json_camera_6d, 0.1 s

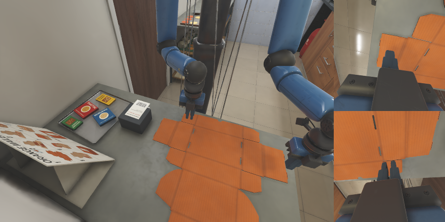R 103 20 686, 2 69 72, -96 -19 21, 9. L 431 187 532, 3 68 73, -95 -22 23, 0. Base. Camera 610, -2 -68 -73
{"right": {"position": [0.103, 0.020, 0.686], "rotation": [-0.280, 0.699, -0.658, -0.960, -0.190, 0.207], "gripper": 0.009}, "left": {"position": [0.431, 0.187, 0.532], "rotation": [-0.318, 0.701, -0.639, -0.948, -0.216, 0.235], "gripper": 0.000}, "base": [0.000, 0.000, 0.000]}

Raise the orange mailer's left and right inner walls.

{"right": {"position": [0.073, -0.004, 0.733], "rotation": [-0.330, 0.691, -0.643, -0.944, -0.232, 0.235], "gripper": 0.000}, "left": {"position": [0.384, 0.211, 0.526], "rotation": [-0.339, 0.691, -0.639, -0.940, -0.234, 0.246], "gripper": 0.000}, "base": [0.000, 0.000, 0.000]}
